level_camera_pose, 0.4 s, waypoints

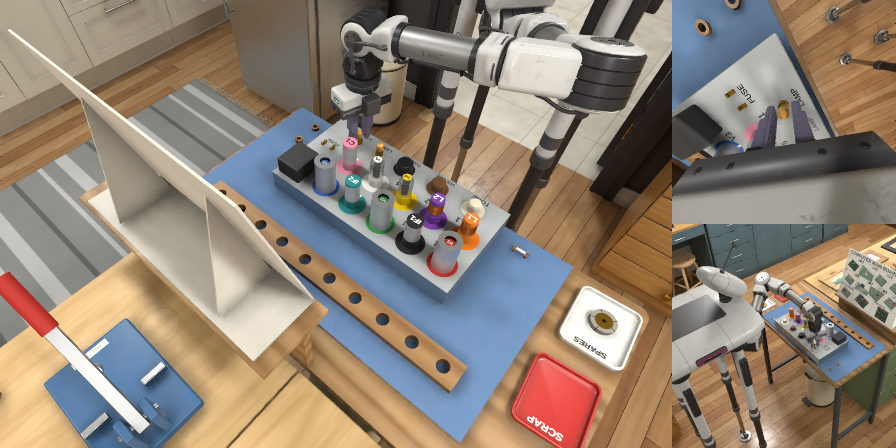R 47 624 699, 0 100 0, 86 0 51, 22. Base. Camera 1572, 0 80 59, 100 0 0
R512656425500600500586500551022 B500500500

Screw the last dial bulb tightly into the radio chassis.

R512656425500600500586500550009
